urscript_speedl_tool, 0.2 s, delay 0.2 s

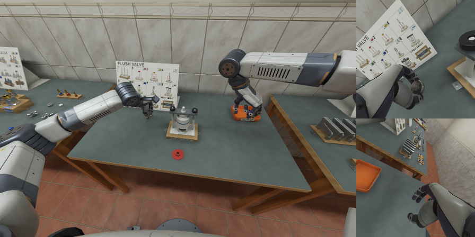R 279 345 382, -1 100 1, 92 2 -38, 36, tips 15 21 124, 24 73 125, 6 72 125, -10 40 66, -21 39 60. L -163 448 486, 0 100 0, -13 0 -99, 31, tips 15 -23 124, 23 -70 126, 5 -68 125, -10 -42 56, -22 -42 51. Base. Head 3 45. Camera 542, 0 70 71, 100 0 0

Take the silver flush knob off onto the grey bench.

speedl(in_tool([0.000, 0.000, 0.000, 0.00, 0.00, 0.00]), a=5) # right
rq_move(158) # right
set_thumb([0.000, 0.000, 0.000]) # right
set_index([0.000, 0.000, 0.000]) # right
set_middle([0.000, 0.000, 0.000]) # right
set_ring([0.000, 0.000, 0.000]) # right
set_little([0.000, 0.000, 0.000]) # right
speedl(in_tool([-0.001, -0.002, 0.001, 0.00, 0.00, 0.00]), a=5) # left
rq_move(212) # left
set_thumb([0.000, 0.000, 0.000]) # left
set_index([0.000, 0.000, 0.000]) # left
set_middle([0.000, 0.000, 0.000]) # left
set_ring([0.000, 0.000, 0.000]) # left
set_little([0.000, 0.000, 0.000]) # left
set_base([0.000, 0.000, 0.00])
set_head([0.00, 0.00])
